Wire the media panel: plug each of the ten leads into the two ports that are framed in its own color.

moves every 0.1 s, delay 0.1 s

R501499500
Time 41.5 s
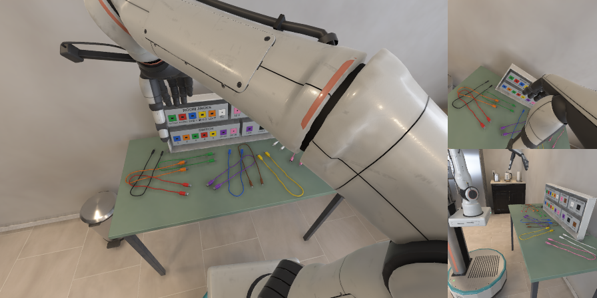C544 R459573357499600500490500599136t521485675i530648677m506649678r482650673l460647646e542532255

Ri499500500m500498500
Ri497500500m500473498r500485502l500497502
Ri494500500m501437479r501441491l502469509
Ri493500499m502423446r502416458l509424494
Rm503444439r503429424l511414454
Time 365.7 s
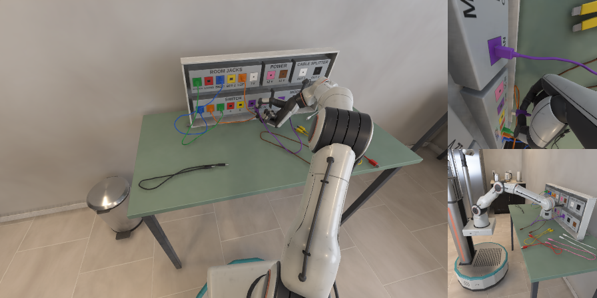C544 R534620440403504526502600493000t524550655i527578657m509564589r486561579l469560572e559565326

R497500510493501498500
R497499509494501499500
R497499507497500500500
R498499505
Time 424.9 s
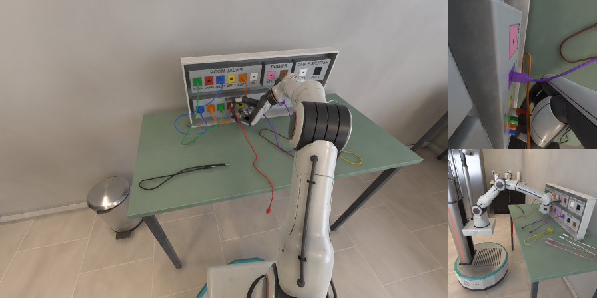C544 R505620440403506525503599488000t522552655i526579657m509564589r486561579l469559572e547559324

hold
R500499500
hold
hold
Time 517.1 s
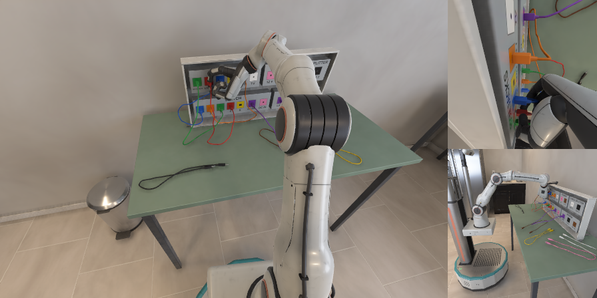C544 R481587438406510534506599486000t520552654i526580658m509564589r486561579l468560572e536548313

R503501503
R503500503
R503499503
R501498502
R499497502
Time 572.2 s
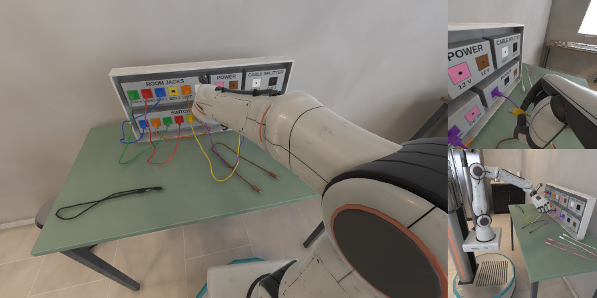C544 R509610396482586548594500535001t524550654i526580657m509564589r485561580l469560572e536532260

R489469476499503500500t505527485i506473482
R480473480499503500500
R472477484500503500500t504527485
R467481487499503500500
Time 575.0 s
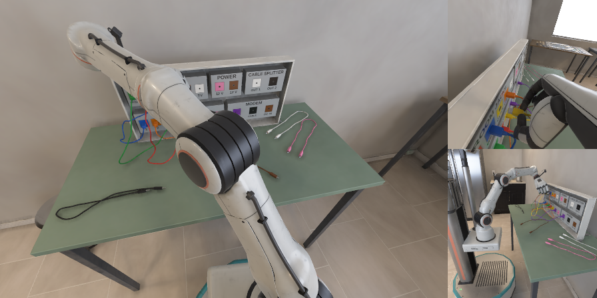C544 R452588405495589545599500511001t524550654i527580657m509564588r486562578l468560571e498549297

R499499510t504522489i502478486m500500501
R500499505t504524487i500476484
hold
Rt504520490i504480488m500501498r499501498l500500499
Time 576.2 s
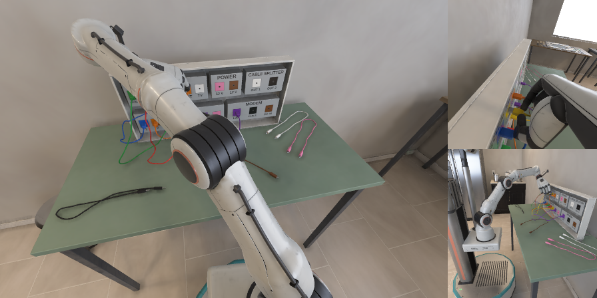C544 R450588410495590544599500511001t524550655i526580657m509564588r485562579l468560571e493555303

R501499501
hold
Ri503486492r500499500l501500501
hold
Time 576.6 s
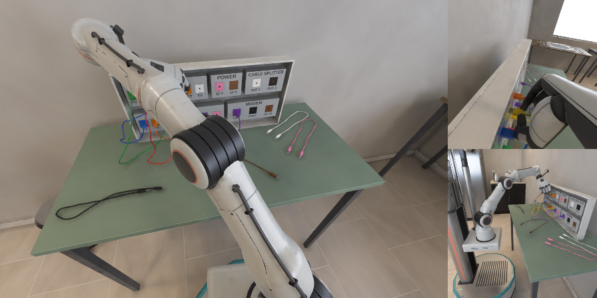C544 R450588411495590544599500511001t524550654i526580657m509564588r486561579l468560572e493555303

hold
R501498500
R500499501
R500499502t502514494
R501500502t503517492i503483490
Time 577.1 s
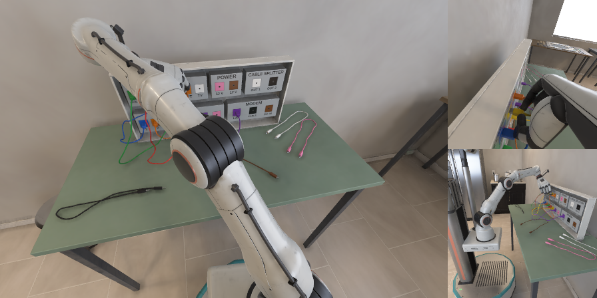C544 R450588411495590544599500511001t524550654i526580657m509564588r486561579l469560572e493556304

R501500502t503519490i504480488
R500500503t504522489i505478486
Rt505525487i506476484
Rt505527485i506473482
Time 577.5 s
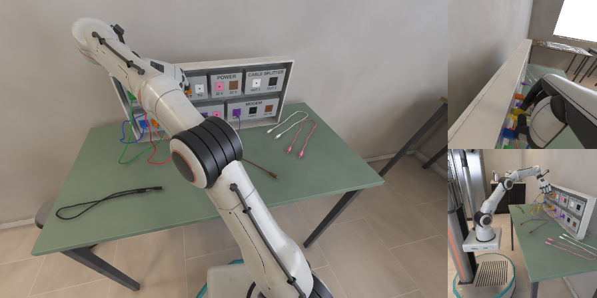C544 R450588412495590544599500511001t523550654i526581657m509564588r486561579l469560572e492557305

hold
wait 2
R502501501
R504502502
R504502502
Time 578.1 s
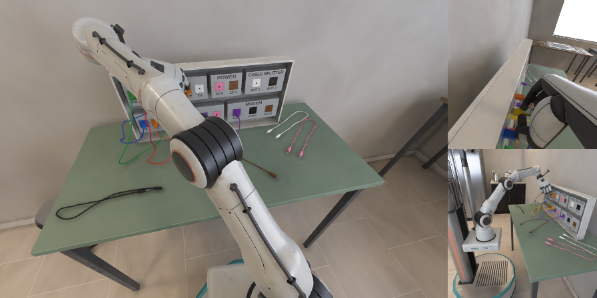C544 R450588412495590544599500511001t523550654i526580657m509564588r486561579l469560572e493556305

R503502502
R502502502
R501502502
R499502502
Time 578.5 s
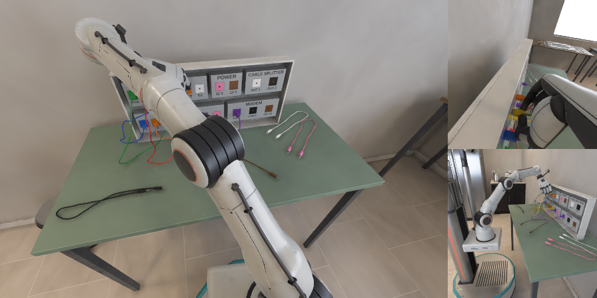C544 R451588413495590544599500511000t522551654i526580657m509564588r486561579l469560572e493556305

R498501502
R498500502
R500500503
R502500504
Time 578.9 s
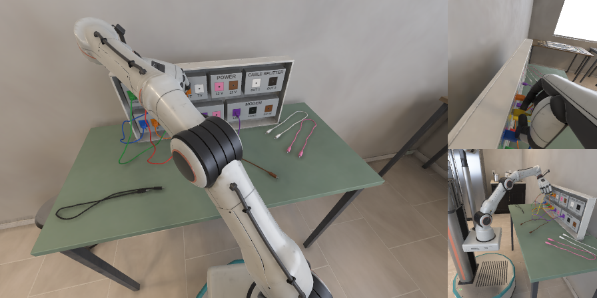C544 R450588413495590544599500511000t521551654i526581658m509564588r486561579l469560572e492557305

R504500504
R504501504
R504502504
R502503504t508526486
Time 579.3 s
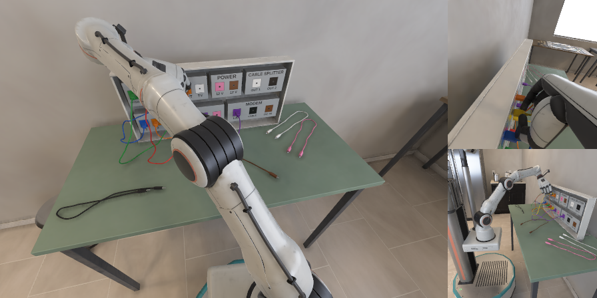C544 R451588413495590544599500511000t521551654i526581658m509564588r486561579l469560572e493556305

R500503503
R500502503
R500501503
hold
hold
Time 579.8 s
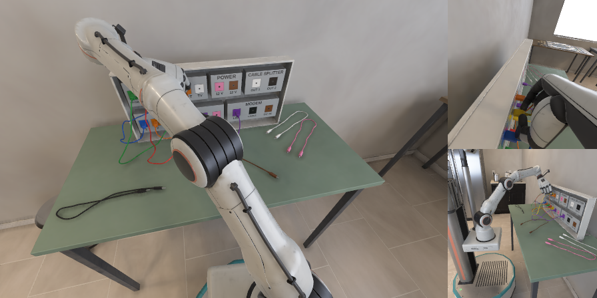C544 R450588413495590544599500511000t521551654i526581658m509564588r486561579l469560572e492557305

R501500501t509531482i507468476
R501499498t508525487i506474483
R501499498t502509496i501490495
Rt499500500i500501500
Rt500499500
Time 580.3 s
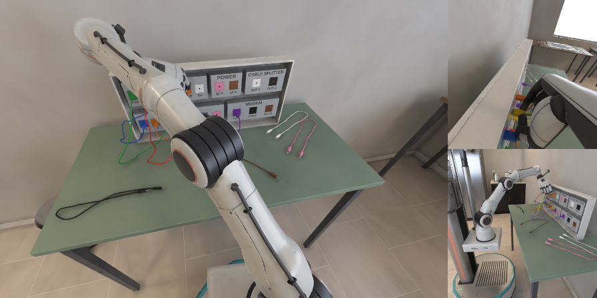C544 R450588412495590544599500511000t522551654i526581658m509564588r486561579l469560572e493556304

Rt500498500i500502500
Rt500497499i500502499
Rt500496499i499503499
Rt500496500
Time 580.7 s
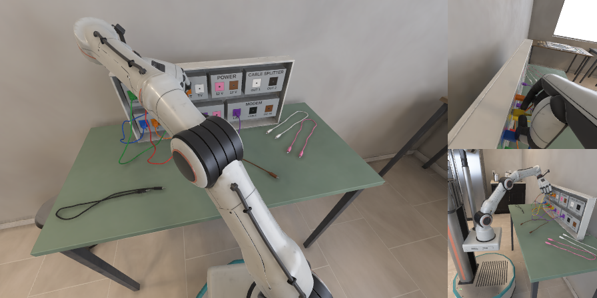C544 R450588412495590544599500511005t521548653i525585658m509564588r486561579l469560572e493556305

Rt501496500
hold
R501500498500499501500t500497501
R502501496500497503500
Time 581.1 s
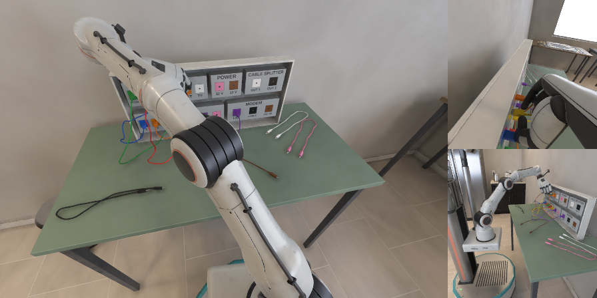C544 R450588412494590544599501512008t521545653i525586657m509564588r486561579l469560572e493556304

R503502493501494505500
R503502492501492506500t500499501
R502502492501493505500t500501500r501500500l499500500
R502501495501496503500t500503500r500500499l500500501
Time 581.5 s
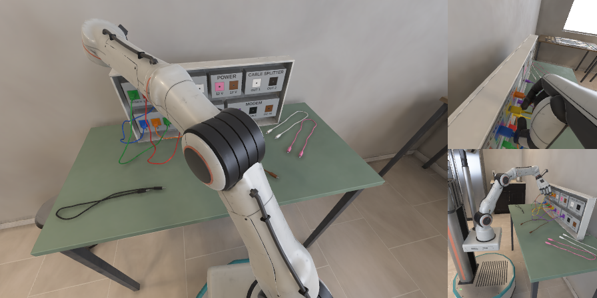C544 R450589410484588544597507522010t521544654i525586657m509564588r486561579l468560572e501547297

Rt501504500i500502500m500499503r500499502l500499502
R502499499500500501500t502503500i500501500m500498509r500498506l501499504
Rt503502500i500496499m500498517r500496515l502496512
Rt503504500i501495499
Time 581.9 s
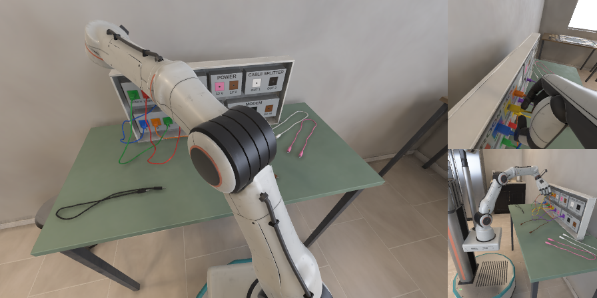C544 R450589409482588544597509523005t523547654i525585657m509561598r486558586l469558577e503546295

R501499499i501495500
Rt501504500i500501500
Rt500503500
Rt500503500
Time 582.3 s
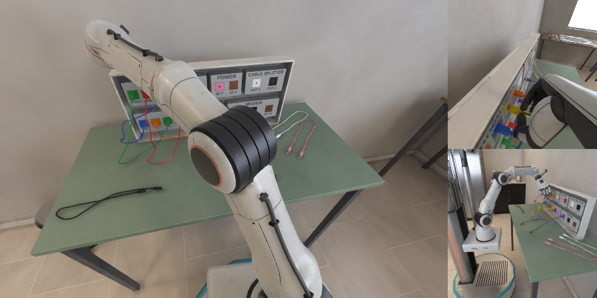C544 R450589409482588544597509523000t525552654i526584657m509562606r486557594l470555585e502546295

Rt500503500
Rt500504500
Rt500504500
Rt500503500
Rt500499500i500499500
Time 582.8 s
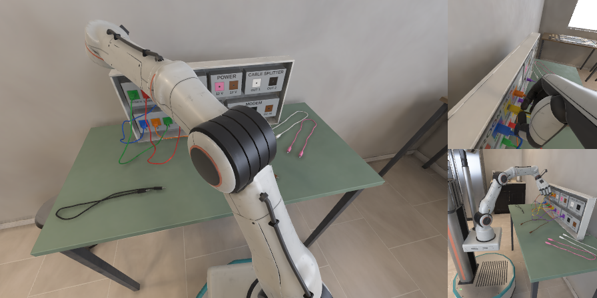C544 R450589409482588544597509523000t525556655i526584657m509562606r486557594l470555585e503546295

Rt501511494i502487494m500500497r500501497l501500498
Rt503521487i504478487m500499495r500500496l501500496
Rt503519489i504480489r500500496l501501496
Rt503521487i504478487m500500495r500500496l501501496
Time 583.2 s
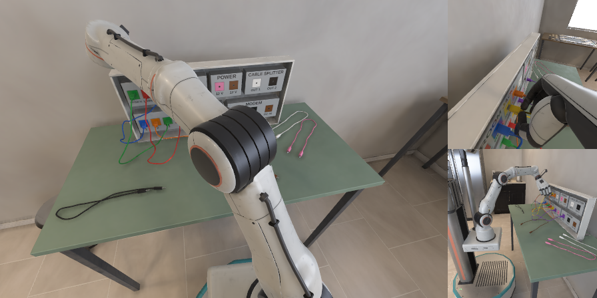C544 R450589409482588544597509522000t524556655i528584657m509561602r486557591l470556582e503546295

Rt504525485i502475485m500500495r500500496l501501496
R501499500t505526483i504474483r500500496
R501499503t505528482i505475484m500500496r500501496l500501497
R501499505t506531479i506472481m500500496r500501496l500501497
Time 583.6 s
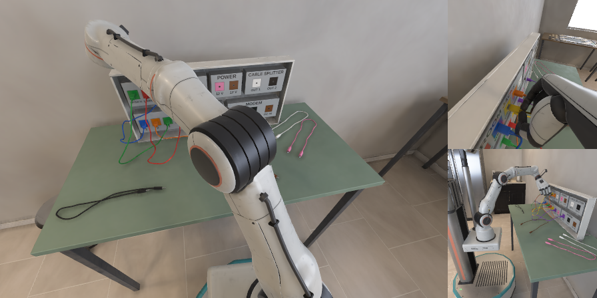C544 R450589409482588544597509523000t524557654i526581655m509561597r486557586l470557577e502546296

R500499507t507533478i507470480m500500496r500501496l500501497
R500499509m500501496r499501496l500501497
R498499509m500501497
R498499508
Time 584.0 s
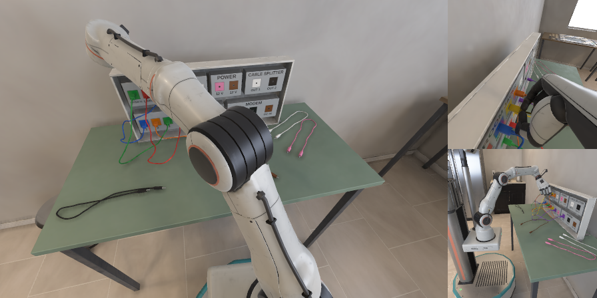C544 R449589411481588544597509523000t524558655i526581656m509562591r486558581l470558574e501547298

R500498509t506533477i507469479m500502498r500502499l500501499
R503497510
R505499511
R506501512r499502499
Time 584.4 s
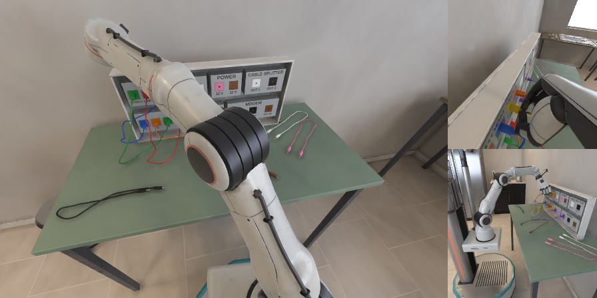C544 R449589411481588543597509522000t524558655i526581656m509564589r486560580l469560573e501547298

R503502511
R501503511
R499502510
R498500510
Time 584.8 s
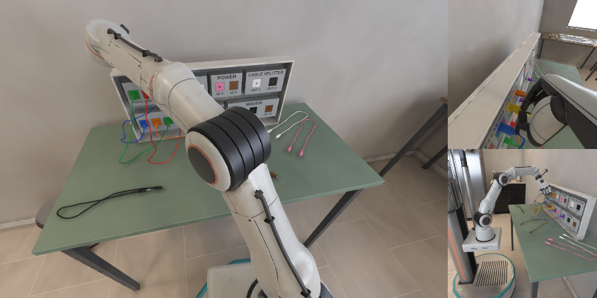C544 R449589411481588544597509522000t524558655i526581656m509564589r485561580l469560572e501547298

R500500511
R502500512
R503500512
hold
hold
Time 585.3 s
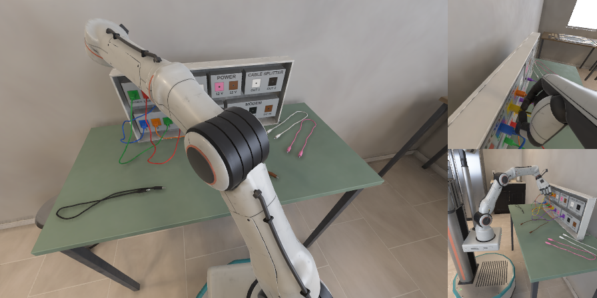C544 R449589411481588544597510522000t524558655i526581656m509564589r485561580l469560572e501547298

R502500503
R502499496t507532477
R502499495t505523484i505477485m500499503r500499502l501499502
R502499496t502504494i502493495m500499508r500499505l501498504
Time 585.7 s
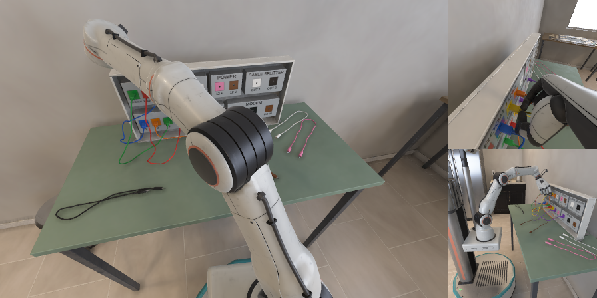C544 R449589409482588544597509523000t525558655i526580656m509564590r485561580l469559573e502546296

Rt500490500i499505500m500497512r501495510l501497510
Rt500488500i499507501m500499508r500497511l501498506
Rt499488501i498509502l500499503
Rt499495500i499504501m499500503r500501504l500500502
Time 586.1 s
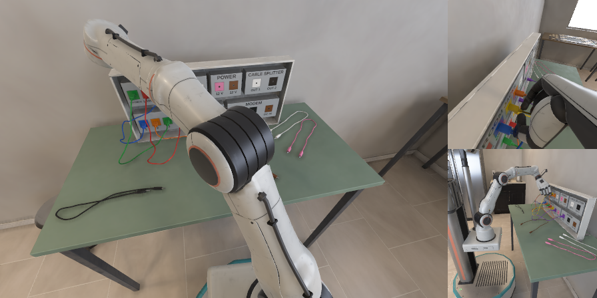C544 R449589409482588544597509523006t525547655i525587657m509562600r486557592l469556581e502546296

R501499499m499500503
R501498498t500499500i500501500m500500503r500500501l501500502
R503491491t500497500i500502500m500501503l501500502
R506483482
